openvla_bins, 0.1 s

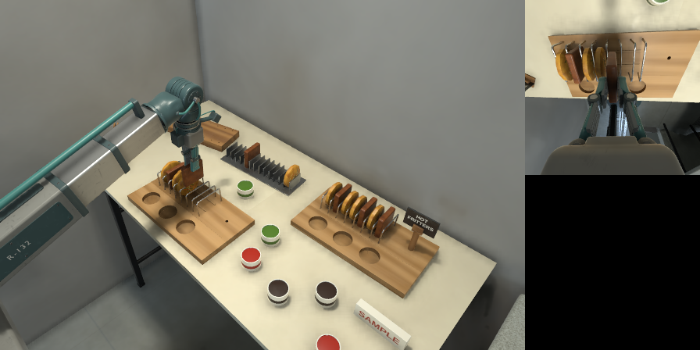R -203 -33 1117, -5 73 68, 72 49 -48, 15. Base. Camera 1636, 0 -76 -65

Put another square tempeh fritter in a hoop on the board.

128 133 131 128 128 128 39 128 128 128
